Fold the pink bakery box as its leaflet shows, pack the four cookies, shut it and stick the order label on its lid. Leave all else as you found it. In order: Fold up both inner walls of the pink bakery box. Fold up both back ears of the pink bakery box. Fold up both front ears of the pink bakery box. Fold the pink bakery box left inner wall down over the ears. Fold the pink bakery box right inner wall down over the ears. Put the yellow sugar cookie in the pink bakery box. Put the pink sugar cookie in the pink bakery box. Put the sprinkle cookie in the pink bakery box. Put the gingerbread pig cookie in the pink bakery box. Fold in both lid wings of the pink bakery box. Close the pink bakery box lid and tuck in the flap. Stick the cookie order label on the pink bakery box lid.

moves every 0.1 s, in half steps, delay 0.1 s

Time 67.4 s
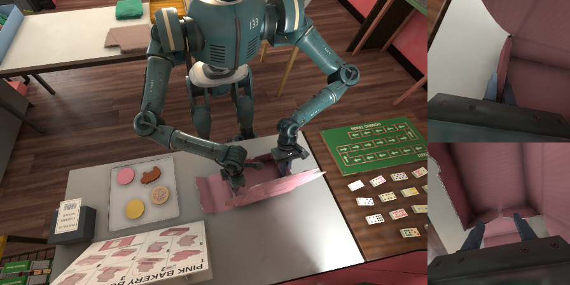C561 R515692313502600499528498404060e445638344 L572702324513586451403500474009e623639396

L512524501502500500497
L512530501
L512542503
L512552503504498500505
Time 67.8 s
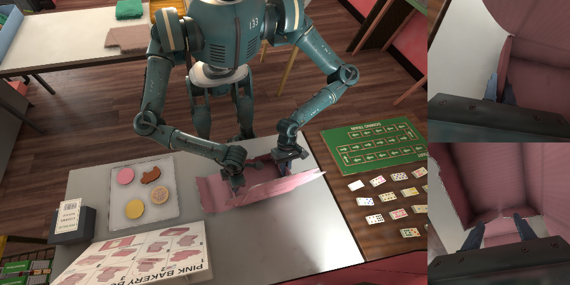C561 R515692313502600499528498404060e446638344 L572703324513586450403500474009e623640397

L512554503
L510546503
hold
hold
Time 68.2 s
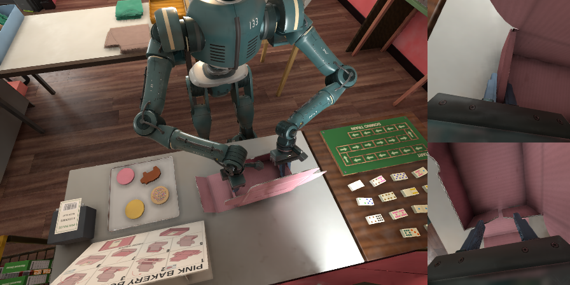C561 R515692313502600499528498404061e446638344 L573706324513587453403500474009e622641396

hold
R498516502 L510532499498500498490
R498512502 L510528499
R498508502 L510526499
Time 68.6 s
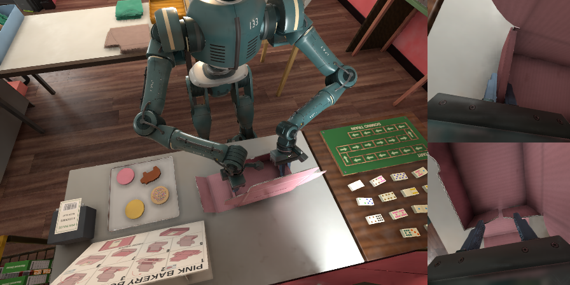C561 R515692313501600499528499404060e446638344 L573706324513587453403500474009e622641396

R498502502 L510522499
R498484502
R494466499502504500500
R479454490500518496500
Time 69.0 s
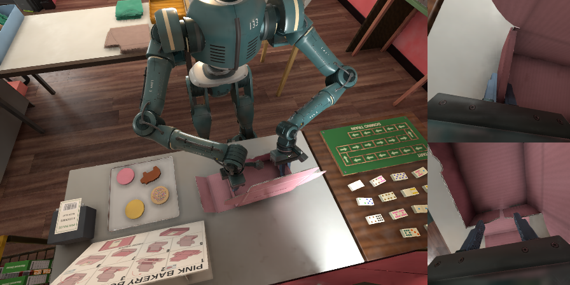C561 R514687313501600500525499403061e445637343 L573706324513587452403500474009e622641397

R455456484499536490500
R430472476499558484500e416492519
R414490469500576480500e403498532
R415504465500586478500
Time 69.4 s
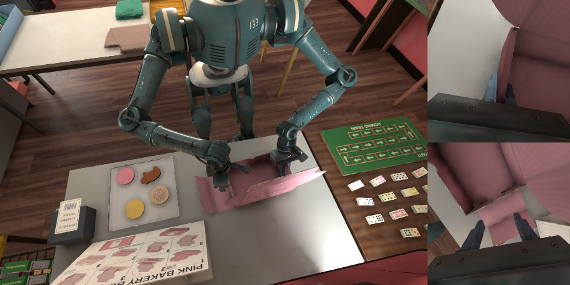C561 R500682309511599496486498401061e429635347 L573706324513587453403500474009e622641397

R421512465500590476500
R423518465500592476500
R423518463498590476500
R429516466498584478500
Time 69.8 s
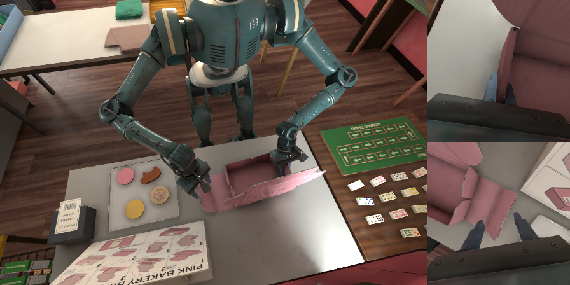C561 R483684302523596483427505432061e412637358 L573706324513587453403500474009e622641397

R436516468500576480500
R452512476499558484500
R467508483499538490500
R485506491500520496500
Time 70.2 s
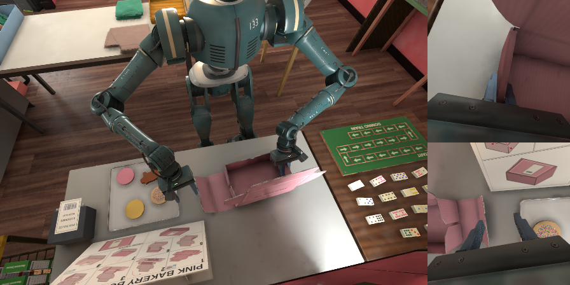C561 R471687297524593471405515471061e405637365 L573706324513587453403500474009e622641397

hold
hold
hold
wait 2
R504502496
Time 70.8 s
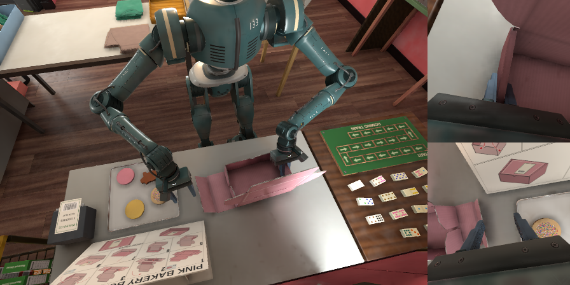C561 R471687297523593471405515473061e404637365 L573706324513587453403500474009e622641397

hold
hold
hold
R502526498
R502550500
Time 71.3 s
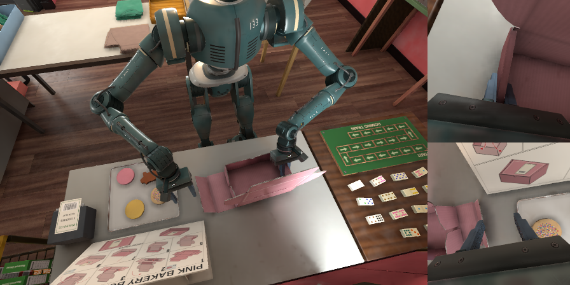C561 R471687296523593470405515472061e405638365 L573706324513587453403500474009e622641397

R510566503501500494500e503518506
R524564504501502486500e505520506
R546542506504502474500
R563514509505502462500
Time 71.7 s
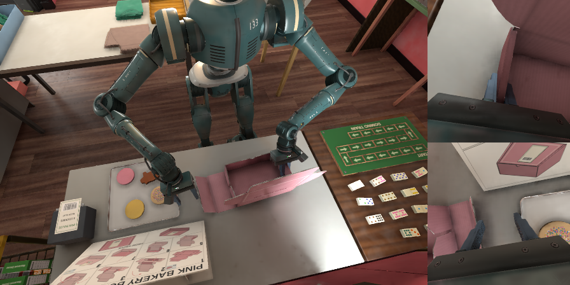C561 R476701298533590472407526474061e406642367 L573706324513587453403500474009e622641397

R565498514506502452500
R557492513508502451500
R553490513508504451500
R553490513508504451500
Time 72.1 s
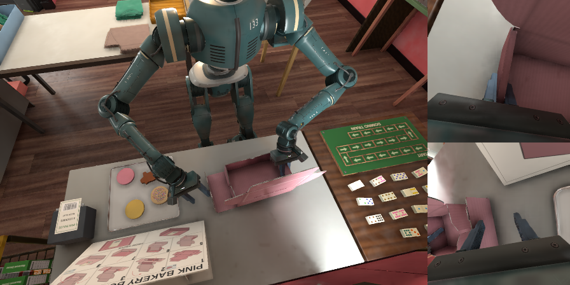C561 R489699301562574474422558478061e406647371 L573706324513587453403500474009e622641397

R553490515510504449500
R555490515510504453500
R559490515507504464500
R563490517504504478500
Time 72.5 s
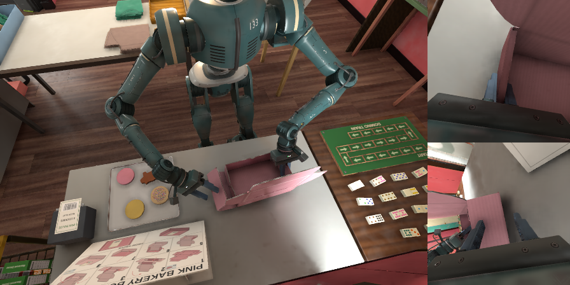C561 R501697304583551476445582484062e410656375 L573706324513587453403500474009e622641397

R563486517499504492500
R563488517496504504500
R563490517493502515497 L508522501498500500500
R561496519492502525500
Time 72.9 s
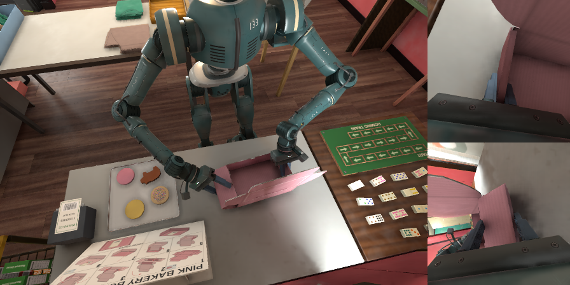C561 R512694307582549472445582484062e413656372 L573706324513587453404500474009e622641397

R545506514489502537500
R529516509488500545500
R516520501486500549500
R512522501486500549500
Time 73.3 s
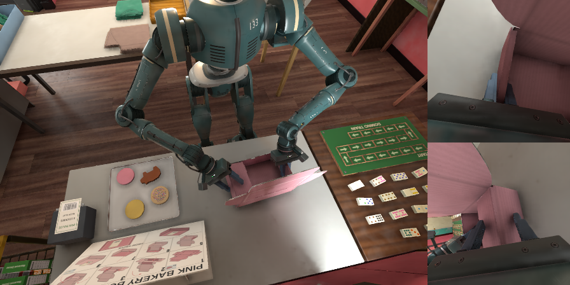C561 R520695309565568466425562478060e421656366 L573706324513587453404500474009e622641397

R510522501488500545500
R508520501491500535500
R504514498496500520500
hold
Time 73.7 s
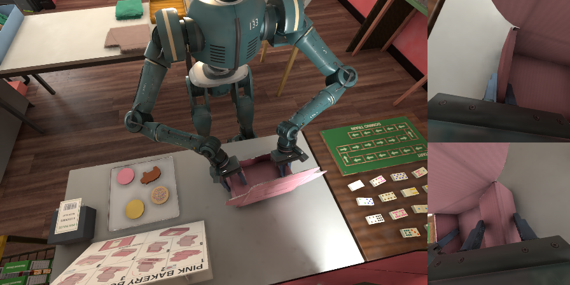C561 R521697310543581459410534474060e429657361 L573706324513587453404500474009e622641397

hold
hold
R498510498499500506490
R496512498497502510490
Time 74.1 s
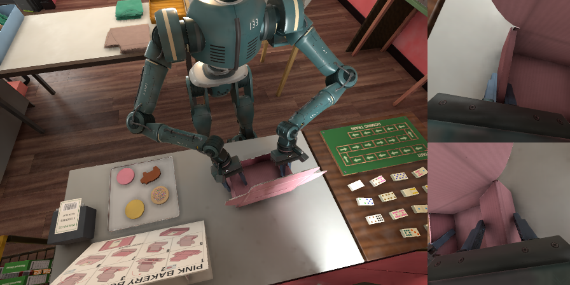C561 R521698310542581459410534474059e429657361 L573706324513587453404500474009e622641397

R494516496497500516490
R492520495496500520490
R488522495494500522490
R486522495494500524490e517494487
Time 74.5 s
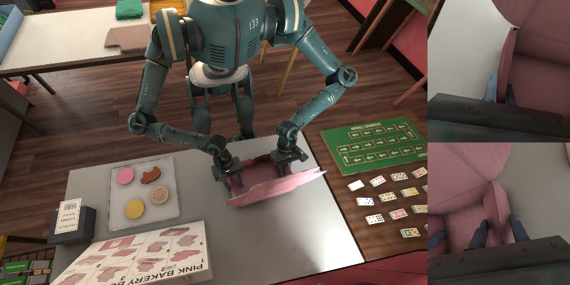C561 R519700309531584456406521473038e432657359 L573706324513587453404500474009e622641397

R486520495494500524490
R485520493494502524468
R485520493496502520500
R487516493499502514500
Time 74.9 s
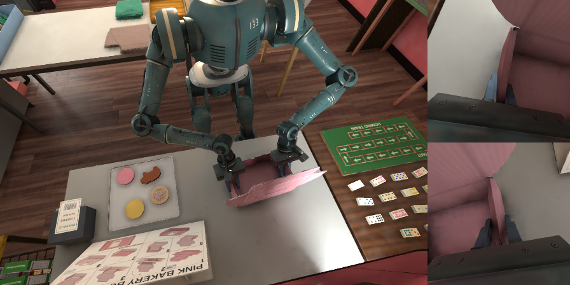C561 R517703308518586452404504472019e436656357 L573706324513587453404500474009e622641397

R492512495499500508500
hold
hold
R498516496502502502497
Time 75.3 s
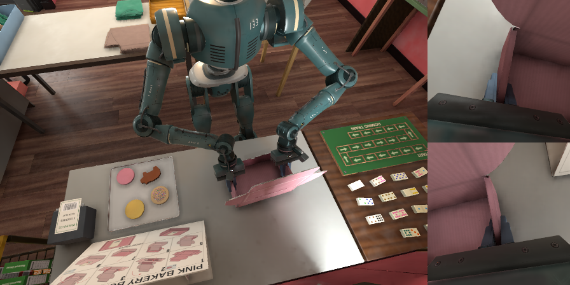C561 R516703308514586451404500472009e436656357 L573706324513587453404500474009e622641397

R498524496
R498536496
R498548498502500502500
R498550498502500502505
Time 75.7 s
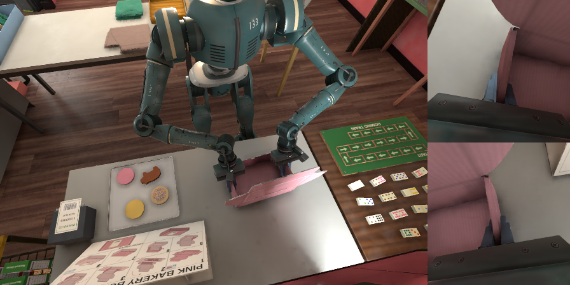C561 R516705308514586450404500473009e437657357 L573706324513587453404500474009e622641397

R496548500
hold
R498542498
hold
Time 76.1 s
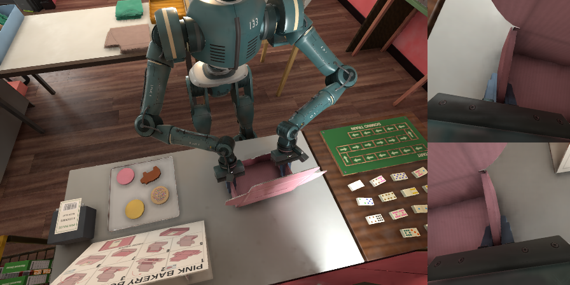C561 R516706308513587452404499473009e437657357 L573706324513587453404500474009e622641397

hold
R498540498498500500526 L506526499498500500526
R498542498 L504528498
R496542496498500500500 L504534498
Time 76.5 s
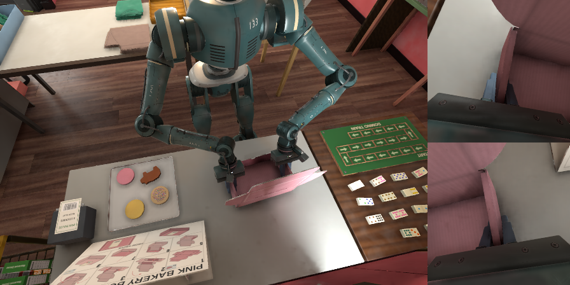C561 R516707308514587453404500472023e437657357 L573707325513587453404500474021e622642397

R496544496 L504538498
L504542498498502498500
R497546494 L506544497
L506544497
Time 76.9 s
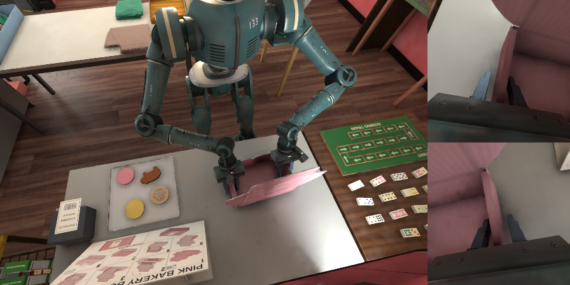C561 R516707308515588454404501472035e437657357 L573707325512588454403500474035e622642396

R495546494 L506544497
hold
R495546494
hold
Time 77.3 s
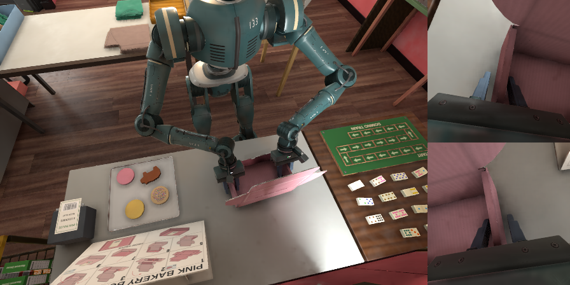C561 R516707309515588454404501472035e437657357 L573707325512588454403499475035e622642396

hold
R494524496494502501540 L506524499
R494502499494502501540 L506502501e506496504
R492470505494502501540 L503474506e512484505
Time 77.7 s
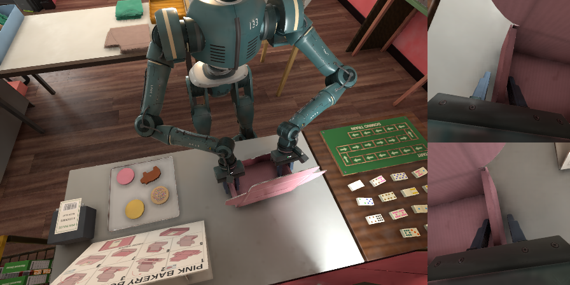C561 R516706309514588455404501472049e437657357 L573706325512588455403501474035e622641396

R489438513496502502540 L499444512496500498500
R486410523504502502538 L492416523502500502500
R474406528514502505500e484460479 L493406534510504505500
R435424507520504506500e457454484 L507410537510520505500
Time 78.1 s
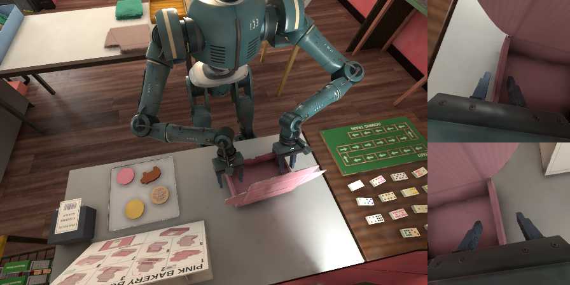C561 R513690314512590459404500473081e434651354 L572691330511590457403500475035e627634397

R395450481522508506500e432456502 L523418534505538506500
R370480467522510506500e416460519 L540430525499552506500
R363502464520510504500 L547440514495564508500
R360516468518508504500 L546452498493568507500
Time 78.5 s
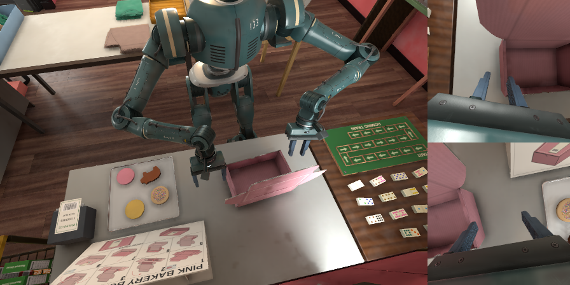C561 R487684308507596473402501479092e417643357 L580675336491590458401496512035e638623411

R358520470516508503500 L542456479489568507500
R360520470516508503500 L535464463487568507500
R358520468516508503500 L534466451485568509500
R360520468516508503500 L532468449485568509500
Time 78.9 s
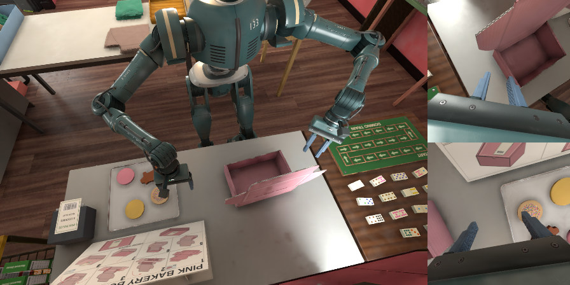C561 R456688302504599485401501485092e403636366 L588666328464585462419493559035e641620417

R360520470516508505500 L532470451485568507500
R366518472516508503500 L530472452483568507500
R378518475514508503500 L530474454483564507500
R407514480510506503500 L525478464488552505500e467494437
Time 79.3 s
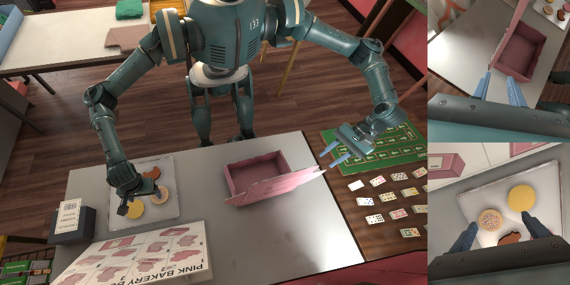C561 R425692296501600497400501492092e400633369 L595659317441578478462498593035e636622405

R439510487506502503500 L518484475492538503500
R470504493 L511492487494520501500
hold
hold
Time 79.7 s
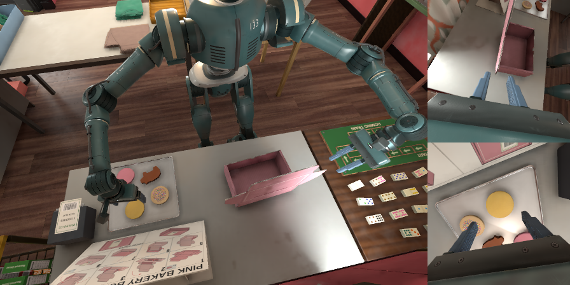C561 R419693295500600499400500492092e400633368 L597657314438576483475500597035e631621398

R502502500
hold
hold
hold
L500502502
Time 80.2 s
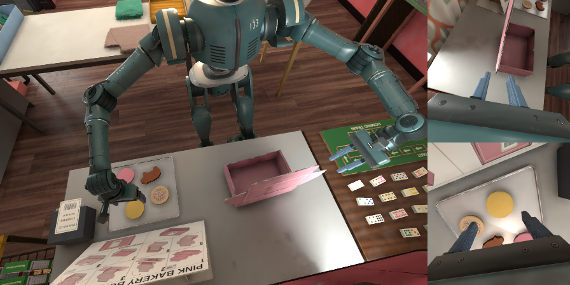C561 R419693295500600499400500492092e400633368 L597657314438577483474501597035e632621398

hold
hold
hold
R497522494e507502493
R495544486
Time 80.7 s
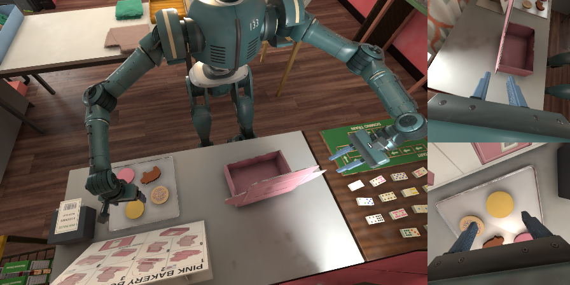C561 R419693295500600499400500492092e400633368 L597657315438577483474501597035e632621399

R496556482
R495558486
R497552492
R498540496
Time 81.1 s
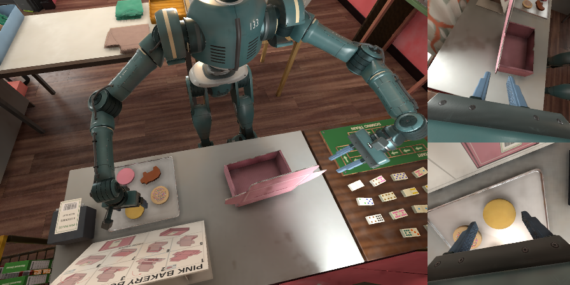C561 R418706292500600499400500492092e405637365 L597657315438577483474501597035e632621399

R500522500
hold
R500500500
hold
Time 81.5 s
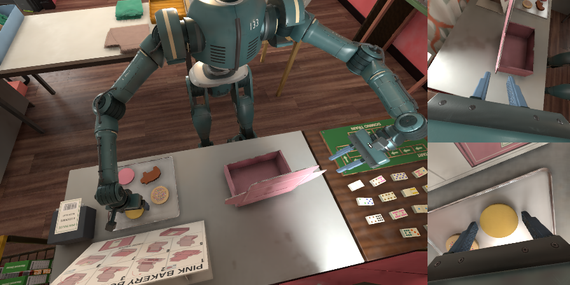C561 R418709291500600499400500492092e406639365 L597657315438577483474501597035e632621399

L500500500
hold
hold
R498498500
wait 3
R500500500502502500497
hold
